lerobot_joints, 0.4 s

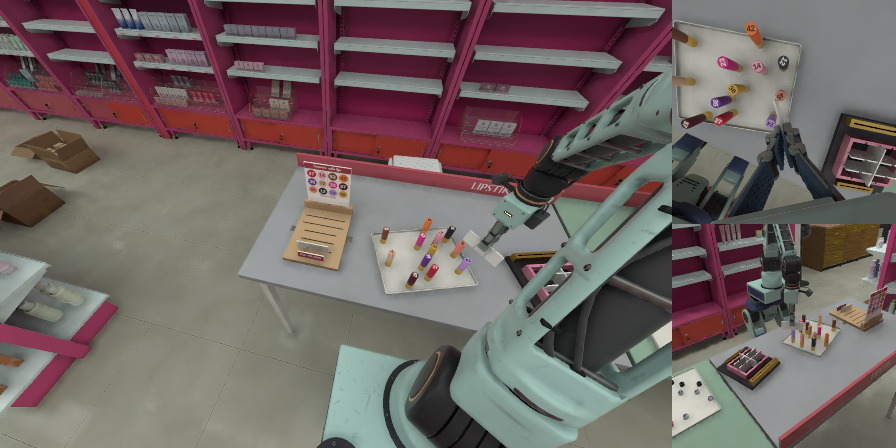R joints 29 21 6 111 -2 47 -65, 437 -180 147, 0 0 -100, 68 -73 0, 2. Torso joints 361. Base. Camera -5 151 672, 62 14 -77, 22 -98 0
{"j1.pos": 29.0, "j2.pos": 21.5, "j3.pos": 5.8, "j4.pos": 111.1, "j5.pos": -2.4, "j6.pos": 47.4, "j7.pos": -65.0, "grip.pos": 1, "t1.pos": 360.8, "forward.pos": 0.0, "left.pos": 0.0, "turn_left.pos": 0.0}

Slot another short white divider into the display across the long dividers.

{"j1.pos": 36.1, "j2.pos": 28.1, "j3.pos": 1.7, "j4.pos": 100.2, "j5.pos": -1.1, "j6.pos": 51.3, "j7.pos": -67.6, "grip.pos": 0, "t1.pos": 360.8, "forward.pos": 0.0, "left.pos": 0.0, "turn_left.pos": 0.0}
